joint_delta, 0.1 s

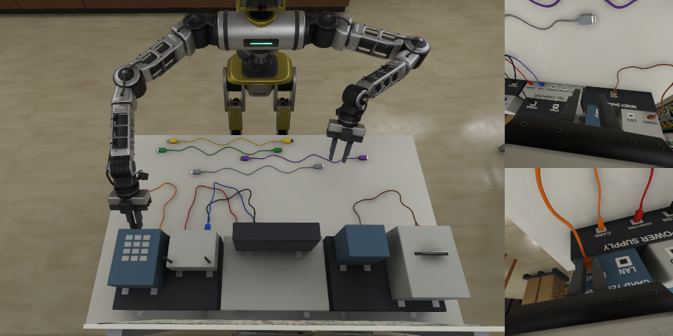R joints 89 45 -97 52 88 -49 10, 680 -399 938, 57 0 -82, 0 100 0, 12. L joints 86 73 -85 127 65 -65 46, 461 257 981, 58 -13 -81, 22 98 0, 33. Torso joints 393. Base. Camera 934 -19 1864, -44 -1 -90, 0 100 -1

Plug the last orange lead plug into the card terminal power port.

R508485475477523521491488 L501497500496502499498500 T499 B500500500
